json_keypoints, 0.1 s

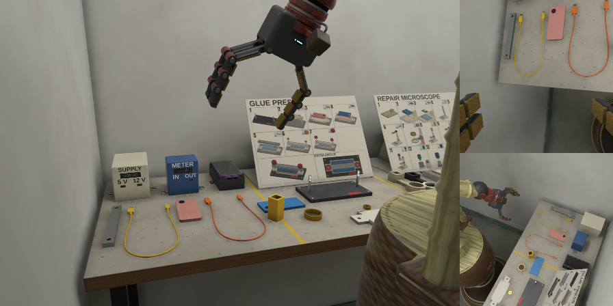R 293 295 1139, 33 37 -87, 4 -92 -38, 132. Camera -235 524 1235, 90 -34 -28, -35 -94 0
{"arm": {"points": [252.8, 250.0, 1242.8, 289.5, 364.9, 1167.7, 296.2, 224.5, 1110.0]}}

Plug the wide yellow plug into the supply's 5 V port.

{"arm": {"points": [253.4, 250.3, 1227.1, 290.3, 365.2, 1152.1, 296.9, 224.8, 1094.3]}}
